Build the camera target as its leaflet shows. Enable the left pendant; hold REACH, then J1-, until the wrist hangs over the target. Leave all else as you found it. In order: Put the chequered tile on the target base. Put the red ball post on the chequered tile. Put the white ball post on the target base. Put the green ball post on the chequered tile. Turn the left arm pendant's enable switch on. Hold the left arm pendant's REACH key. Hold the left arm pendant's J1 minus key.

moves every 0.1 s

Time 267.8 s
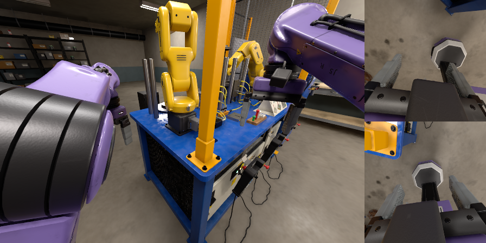C526 R554547321500600500590500457094e556531247 L436572343500600500590500457094e469521266

hold
R511500490
R528500475
R543499460
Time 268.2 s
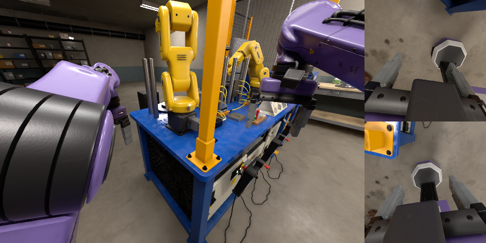C527 R559547317500600500590500457094e558528242 L436572343500600500590500457094e469521265

R551499452
R552499450
R552500451
R552500452e533491451
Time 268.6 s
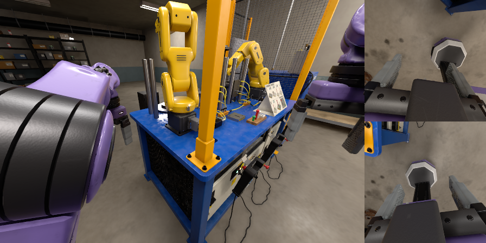C526 R576547301500600501590500457094e565519223 L436572343500600500590500457094e468521266

R552500451e550501453
R552500451e564512456
R553500451e568522459
R543500462e553522470
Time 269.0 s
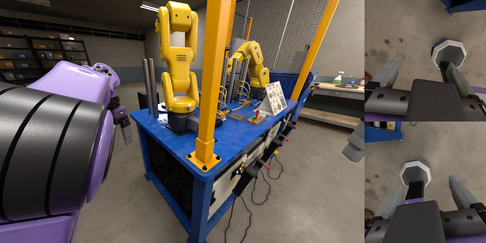C526 R593547284500600501591501457094e584521208 L436571343500600500590500457094e468521266

R526500477
hold
hold
hold
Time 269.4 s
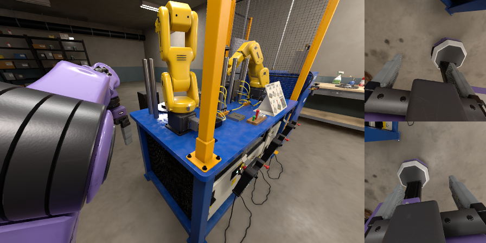C526 R598547280500600500590500457094e592525203 L436572343500600500590500457094e469521266

R501500500
hold
hold
hold
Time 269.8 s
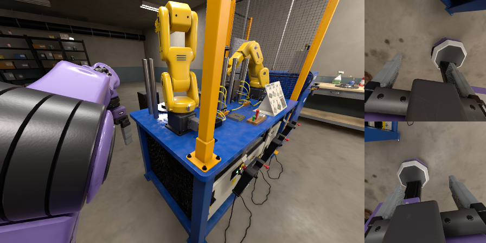C526 R598547280500600500590500457094e591525203 L436571343500600500590500457094e468521266

R500499500
hold
hold
hold
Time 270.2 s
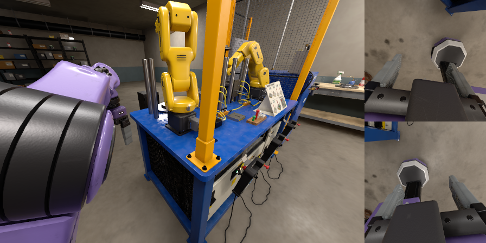C526 R598547280500600500590500457094e591525203 L436572343500600500590500457094e468521266

R500500500
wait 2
L501501500
L505505501498499499500
L510510503496499498500e493499505
L515515504494498497500e488497508
